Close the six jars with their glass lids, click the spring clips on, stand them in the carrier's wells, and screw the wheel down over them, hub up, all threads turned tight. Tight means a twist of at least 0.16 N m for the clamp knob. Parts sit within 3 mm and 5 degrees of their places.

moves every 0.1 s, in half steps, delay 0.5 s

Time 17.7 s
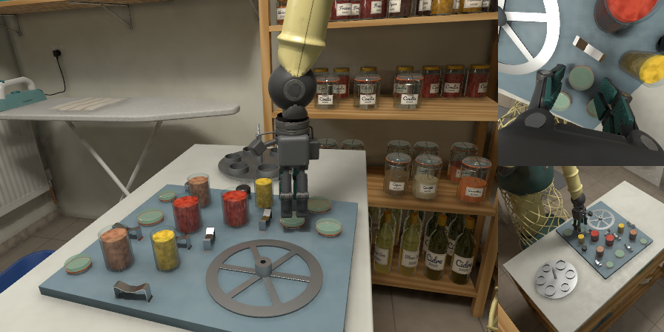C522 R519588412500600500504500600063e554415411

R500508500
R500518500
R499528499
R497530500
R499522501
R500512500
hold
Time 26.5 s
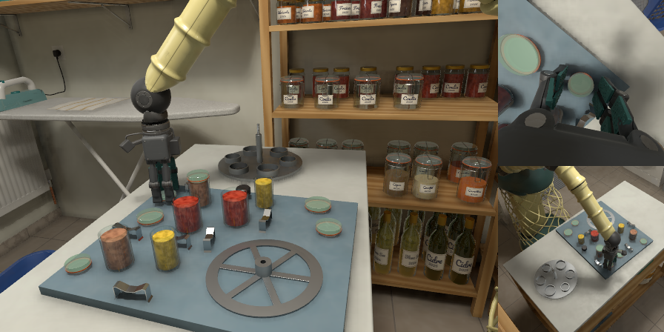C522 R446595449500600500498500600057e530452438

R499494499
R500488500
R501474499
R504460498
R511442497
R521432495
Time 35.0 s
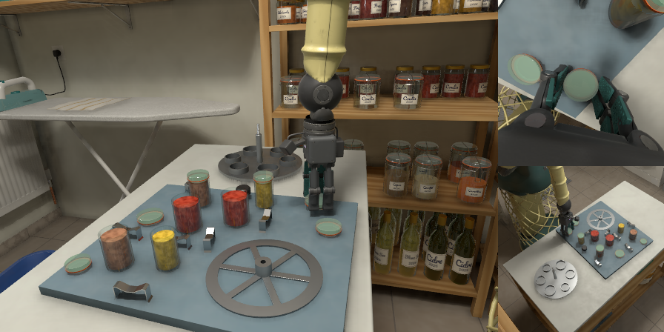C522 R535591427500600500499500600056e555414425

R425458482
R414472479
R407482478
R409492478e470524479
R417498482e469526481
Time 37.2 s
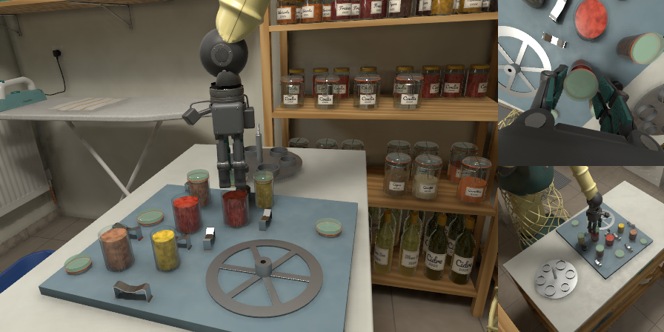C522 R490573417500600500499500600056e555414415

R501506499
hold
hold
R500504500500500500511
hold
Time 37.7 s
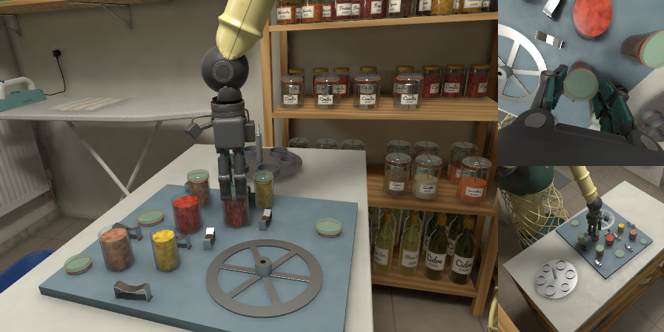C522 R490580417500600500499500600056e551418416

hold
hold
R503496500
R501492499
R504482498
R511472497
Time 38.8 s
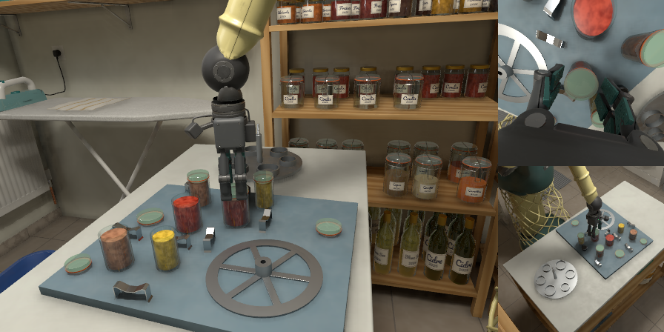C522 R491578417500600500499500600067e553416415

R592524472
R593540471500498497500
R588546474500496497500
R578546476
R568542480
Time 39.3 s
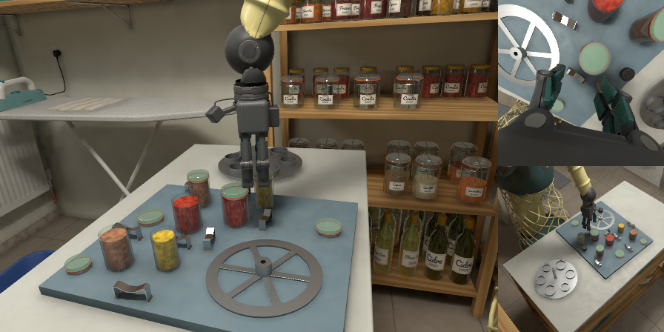C522 R505571413499600500498500600063e563407412

R552534484
R535526488500498500500
R521518495
R510508498
R503502500
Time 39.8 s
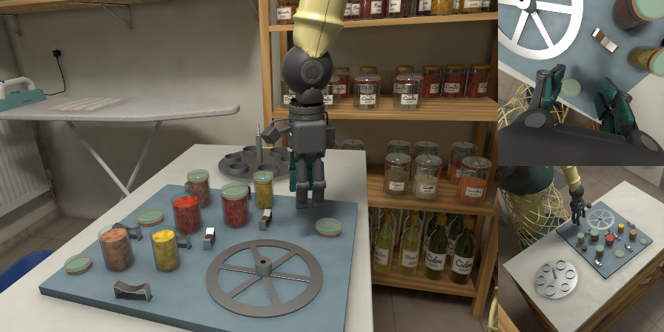C522 R527581406500600500495500600063e562408407

hold
R500500500
hold
hold
hold
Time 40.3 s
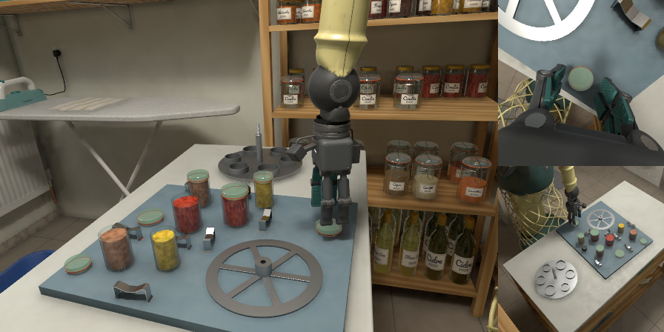C522 R536587403500600500495500600063e558411405

R499508499
R499520499
R499530499
R500536500
R500526500
R501514499
hold
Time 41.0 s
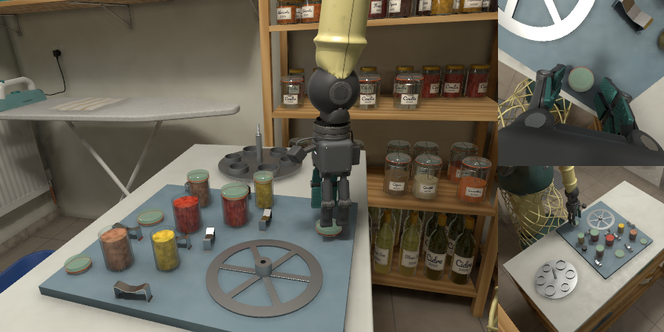C522 R536589403500600500495500600063e556413405

hold
R500500500500500500477
hold
hold
hold
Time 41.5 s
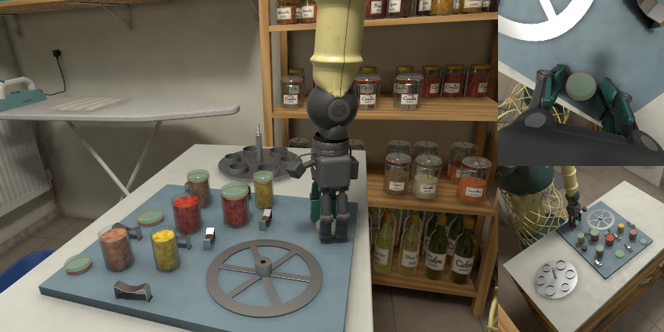C522 R536595403500600500495500600063e552418404

hold
R500496500
R500488500
R496476499
R487464497
R473456494
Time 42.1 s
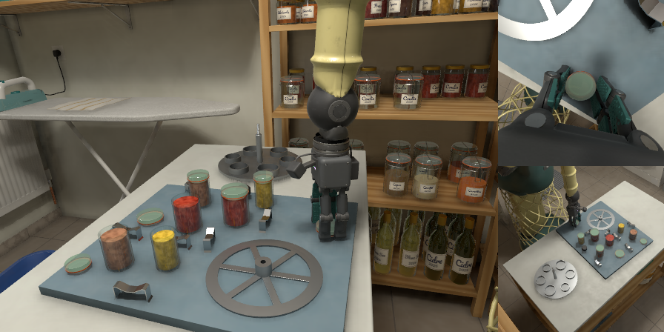C522 R536595403500600500495500600049e552418405

R456452493
R436454488
R418460483
R405468480
R395476479
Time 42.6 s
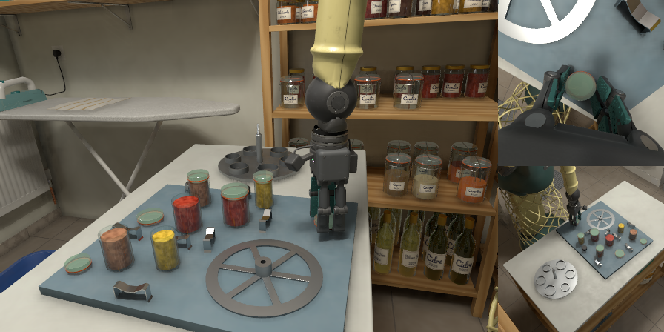C522 R534589403500600500495500600049e557413404

R393482479
R391486481499498501500
R391486481
R393486479
R393486479
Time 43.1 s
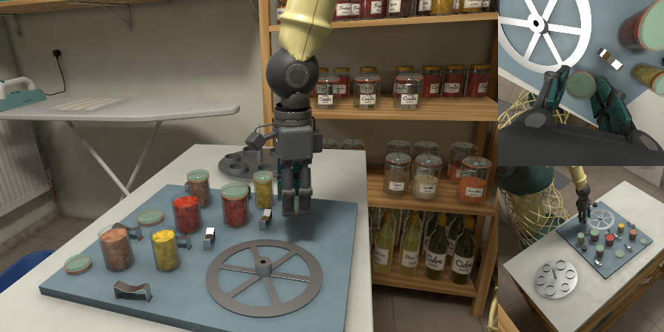C522 R513579399501600500495500600049e559411402

R391486478
R393486479
R393486479
R397488480500498503500
R404492481
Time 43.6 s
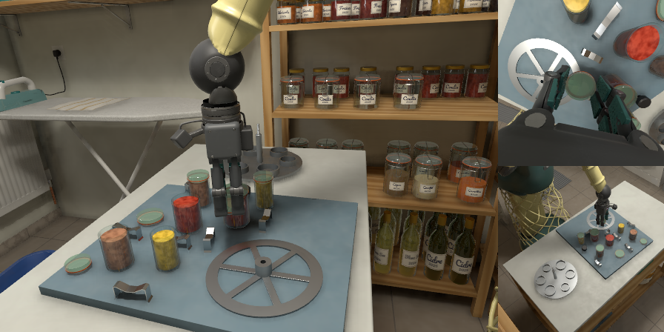C522 R483575393501600500494500600049e551420400

R417496482
R431500487
R450502490
R467502495
R481502497
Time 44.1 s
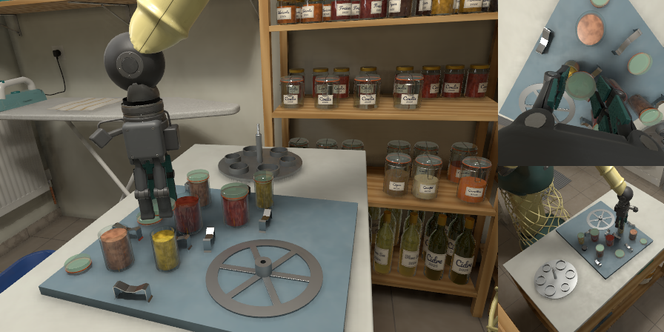C522 R453571388501600500493500600049e540434399

hold
R499502499
hold
hold
R501498501
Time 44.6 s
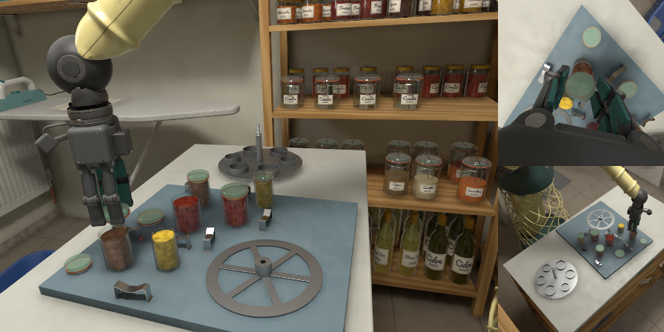C522 R438572385500600500493500600049e534443398

hold
hold
hold
R500512500
R499524501
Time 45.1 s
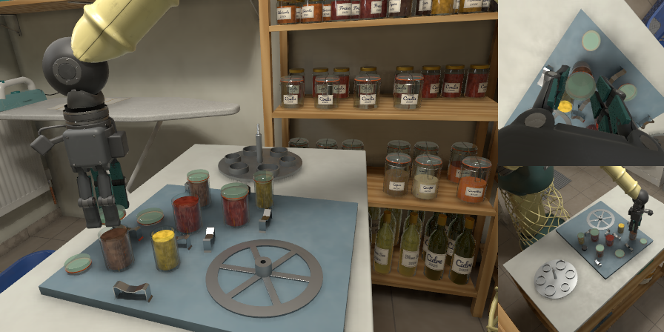C522 R438572385500600500493500600049e534443398

R499530501
R500530500
R501524499
R500514500
hold
hold
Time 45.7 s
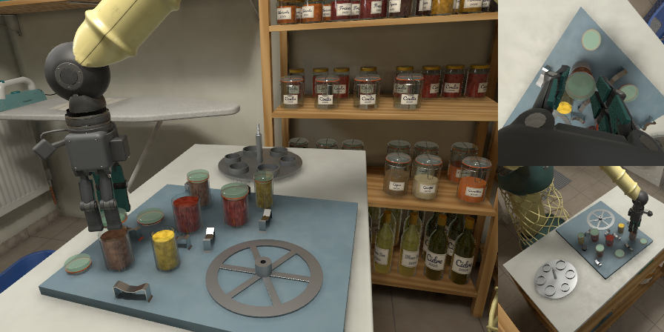C522 R438576385500600500493500600049e533446398

R503502500500500500511
hold
hold
hold
R499498499
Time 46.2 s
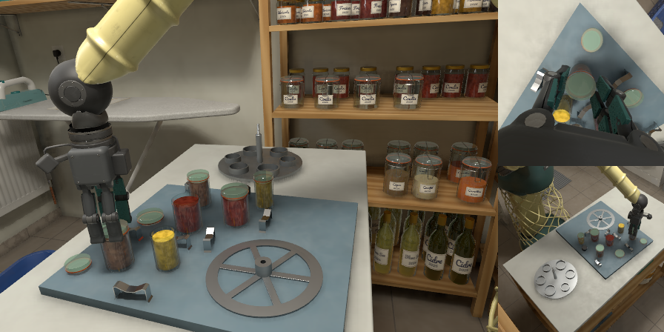C522 R437580385500600500493500600049e532448398

R499496499
R500492500
R497482500
R490472499
R477470498
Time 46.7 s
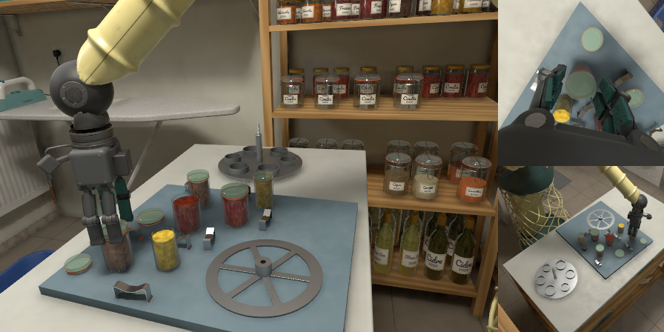C522 R438580385500600500493500600060e532448398

R467476498500500500496
R457490497
R452506497
R452528497
R454542497
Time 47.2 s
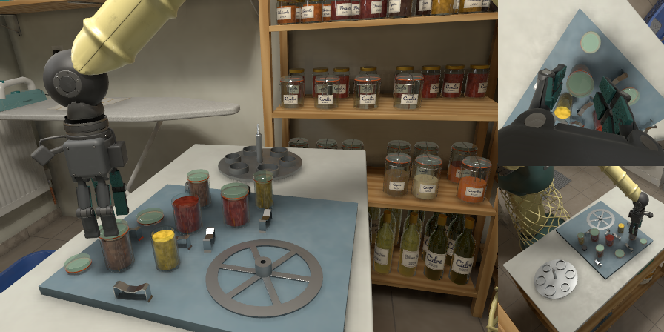C522 R435575385500600500493500600060e532447398

R464548498500502500500
R476546497
R489536498
R496526499
R497514500
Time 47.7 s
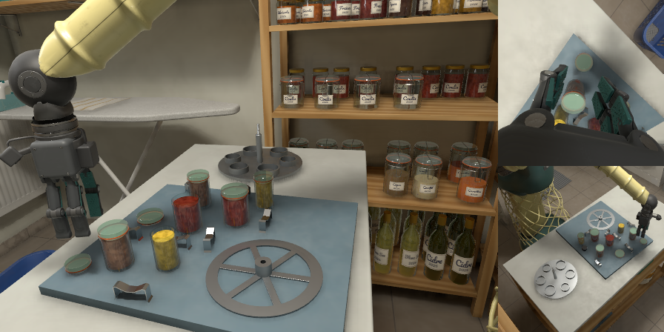C522 R422579384500600500493500600056e526461399

R500506500
hold
hold
hold
hold
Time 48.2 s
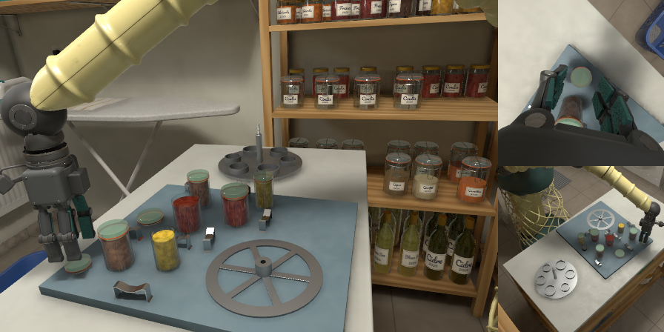C522 R419588384500600500494500600056e523471399

hold
R499508499
R499518499
R500528500
R500532500
R500524500
R500514500
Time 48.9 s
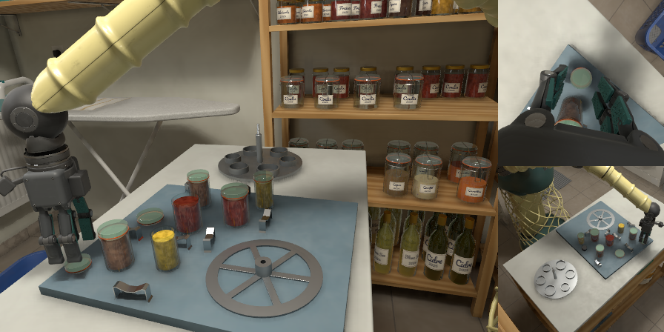C522 R419588384500600500494500600056e523471399

hold
hold
R500498500500500500477
hold
R501500499
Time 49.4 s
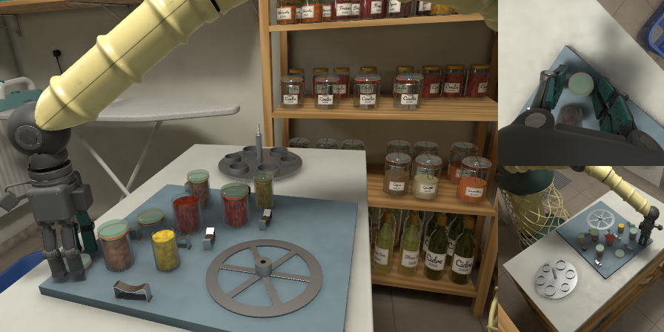C522 R418595384500600500494500600056e521476399

hold
hold
R500496500
R500490500
R501476501
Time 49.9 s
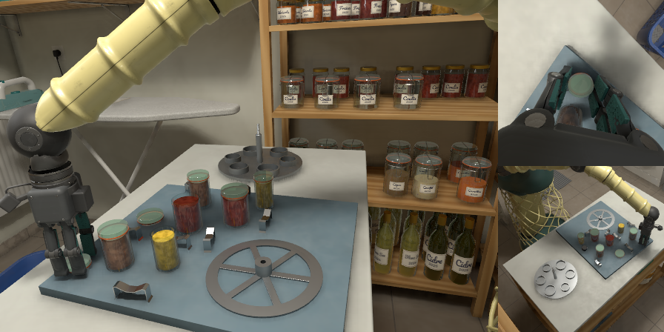C522 R419595384500600500494500600042e521476399

R503462500
R506444500
R508430500
R520420499500502500500
R534420498500506500500
R551428497500508500500e539412486
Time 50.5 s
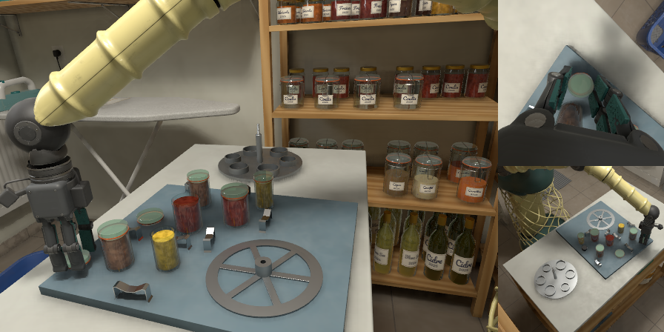C522 R419591384500600500494500600042e522472399

R565444496500510497500e543416482
R579466495500512497500
R589486496500514497500
R591502498501514499500
R586514496501512499500e532450507
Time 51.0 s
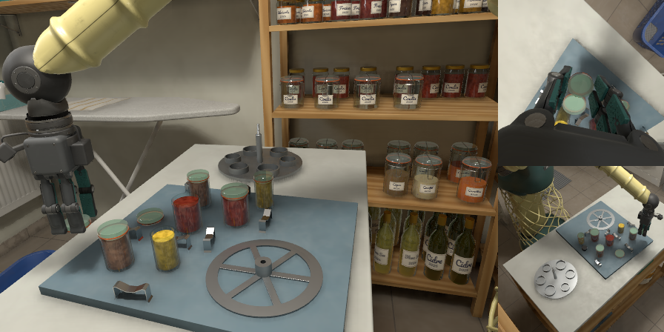C522 R426571384499600500498500600042e530452397

R575522494500510497500e521464516
R559520499499510499500
R542518498499508499500
R530512497
R514508499501502499500
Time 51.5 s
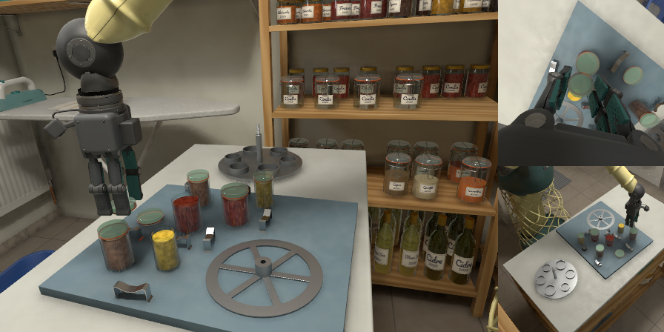C522 R449568383499600500510500600042e542433394

R506506500
R503502500
hold
hold
hold
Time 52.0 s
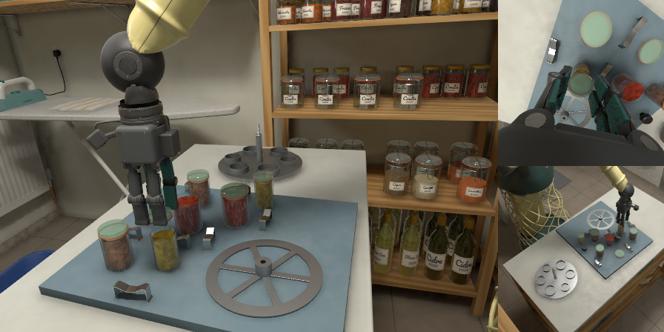C522 R460572382500600500515500599042e544429394

hold
R497510500
R497522500
R497530500
R499528501
R500520500
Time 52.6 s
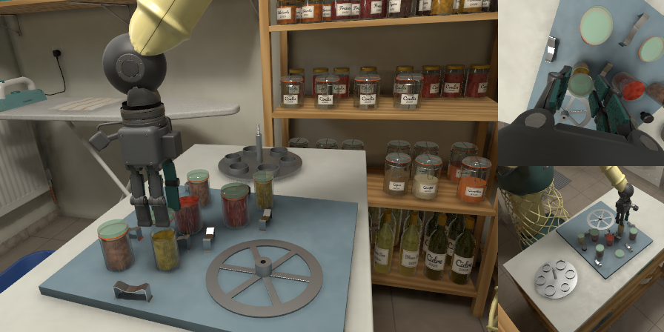C522 R460572382500600500516500599042e544429394

R501512499
R501506499
hold
hold
R500506500499500501511
